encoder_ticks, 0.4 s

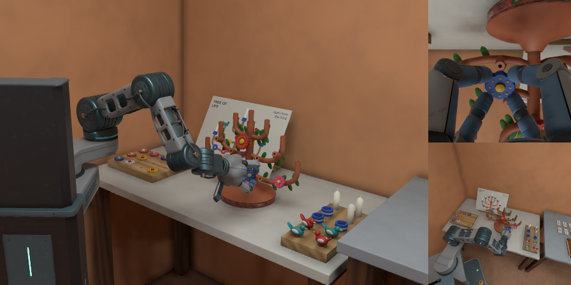R joints 41 88 59 97 -66 8 -112, 180 -599 136, 68 -60 -42, 69 34 64, 35, tips 0 -27 157, 28 0 157, 0 27 157, -26 0 157. Torso joints 576. Base. Camera -1284 -445 712, 95 -2 -30, -2 -100 2
2518,3046,2715,3154,1295,2141,772,35,0,-27,157,28,0,157,0,27,157,-26,0,157,576,0,0,2048

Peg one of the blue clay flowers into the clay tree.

2524,3026,2731,3137,1295,2134,781,20,0,-16,152,10,0,149,0,9,149,-10,0,149,576,0,0,2048
